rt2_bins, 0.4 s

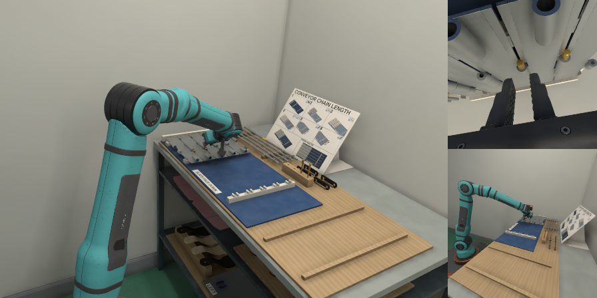R 428 699 73, -29 70 -65, -92 -39 0, 20. Camera 266 -774 705, 14 90 -40, 99 -13 7

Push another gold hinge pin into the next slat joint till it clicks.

0 197 90 149 55 98 135 195
